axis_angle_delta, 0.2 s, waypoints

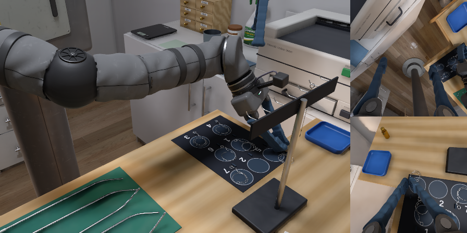R 629 242 18, 59 13 -80, 11 -99 -8, 1. L 444 465 190, 0 0 -100, 44 -90 0, 124. Camera 786 -373 477, -51 67 -54, 80 60 -1

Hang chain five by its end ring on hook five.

right position: 0.1 -0.4 -0.2; rotation: -1.00 0.00 0.00 2.5
left position: 0.0 0.0 0.0
